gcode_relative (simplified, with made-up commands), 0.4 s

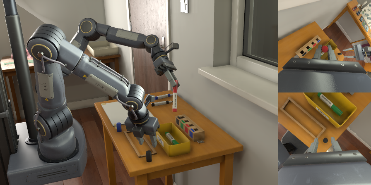R 380 -321 79, 26 28 -92, 72 -70 -1, 44. L 573 -130 217, 18 -72 -67, -71 -57 42, 20. Base. Camera 86 -1306 645, 25 91 -34, 96 -29 -6

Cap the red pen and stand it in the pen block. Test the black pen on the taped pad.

T1 G91 G1 X-0.3 Y-1.6 Z-12.4 A-0.1 B0.0 C-0.2 S43.7
T2 G91 G1 X28.9 Y-36.0 Z-9.2 A14.2 B-5.9 C4.1 S0.3
